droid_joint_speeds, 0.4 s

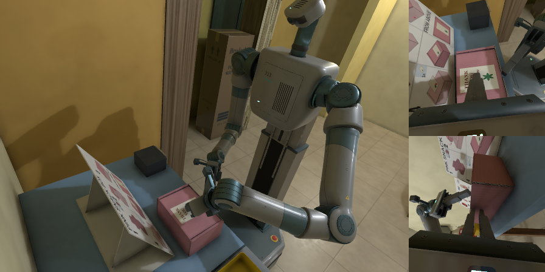R joints -13 6 -28 111 -139 15 51, 500 60 869, 78 63 -7, -9 0 -100, 13. L joints 44 32 -48 98 -103 80 -43, 597 78 906, 0 -57 -82, -100 1 0, 0. Torso joints 785. Base. Camera 983 491 1595, -59 -60 -55, -76 63 13

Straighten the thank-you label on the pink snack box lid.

[0.00, 0.00, 0.00, 0.00, 0.00, 0.00, 0.00, 0.90, -0.05, 0.04, 0.00, 0.13, -0.02, -0.01, 0.08, 1.00, 0.000, 0.000, 0.000, 0.000]
